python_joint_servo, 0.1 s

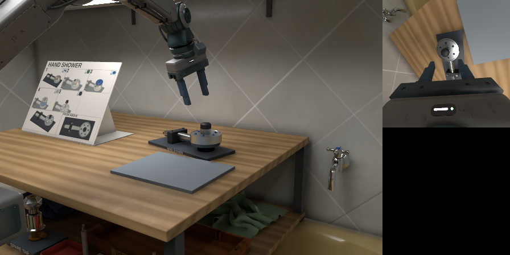R joints 52 47 56 80 132 -58 122, 675 -218 179, 29 -11 -95, -88 36 -31, 58. Torso joints 503. Base. Camera -239 -764 329, 83 51 -22, 52 -85 -2
arm.servo_j([0.902, 0.813, 0.977, 1.388, 2.301, -1.014, 2.130])
arm.gripper.move(0.058)
torso.move(0.503)
base.move(0.000, 0.000, 0.000)

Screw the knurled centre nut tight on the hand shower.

arm.servo_j([0.981, 0.690, 0.984, 1.584, 2.248, -0.812, 2.234])
